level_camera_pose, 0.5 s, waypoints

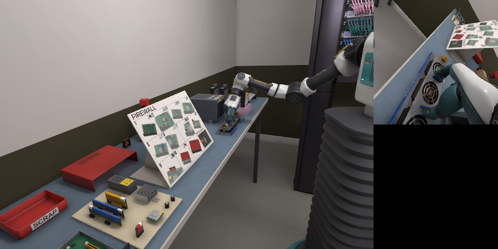R 241 430 1244, -16 98 8, -46 0 -89, 78, tips 14 1 125, 23 94 126, 6 94 125, -10 42 56, -22 42 51. Base. Camera 479, -2 34 94, 100 6 0
R560607561484598508454500411078t500500500i500500500m500500500r500500500l500500500 B500500500

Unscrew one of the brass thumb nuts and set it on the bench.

R560608561485599508454500411085t501496500i500505500m500505500
